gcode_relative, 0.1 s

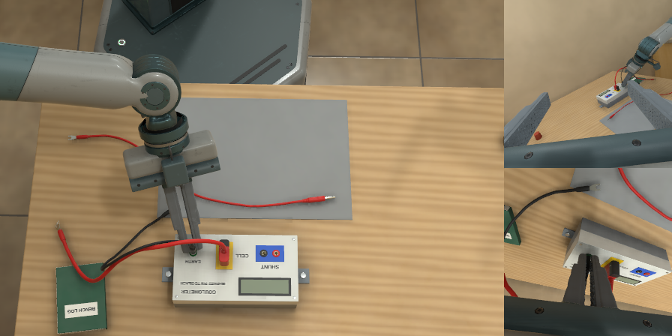R 604 -471 855, 59 -26 -77, 39 92 -1, 8. L 558 79 1101, 37 -92 -7, -92 -36 -16, 128. Camera 912 -635 1997, -28 25 -93, 63 77 2

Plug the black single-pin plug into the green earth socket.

T1 G91 G1 X-0.2 Y-0.1 Z1.8 A0.0 B0.0 C0.0 S0.0
T2 G91 G1 X0.0 Y0.1 Z0.0
